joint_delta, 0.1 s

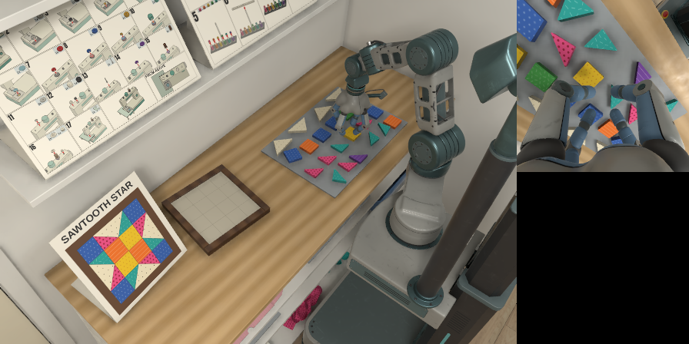R joints 69 -53 16 119 0 45 -105, 439 -247 86, 0 0 -100, 1 100 0, 42, tips 0 -30 157, 31 0 157, 0 31 157, -31 0 157. Torso joints 530. Base. Camera -102 852 1229, 43 -49 -76, -76 -65 -1

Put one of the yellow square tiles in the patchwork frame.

R514526545478503473459502t500498501i501500501m500501501r499500501 B500500500
